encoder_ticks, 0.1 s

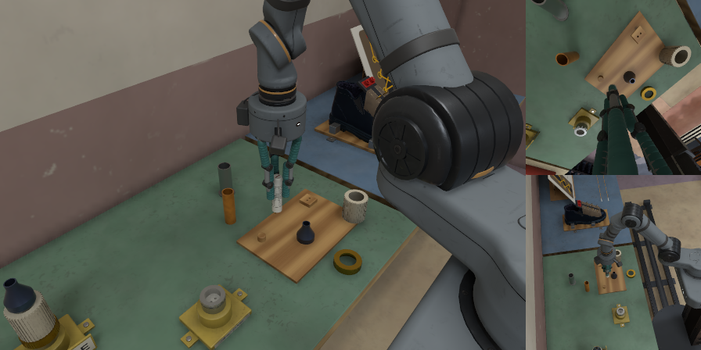R joints 21 -2 35 122 -7 25 -20, 510 -159 145, 1 0 -100, -9 -100 0, 20. Torso joints 872. Camera 110 302 620, 56 -59 -58, -74 -68 -2
2283,2027,2452,3436,1973,2336,1824,20,872

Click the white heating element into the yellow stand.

2214,2011,2414,3510,1988,2301,1911,12,872
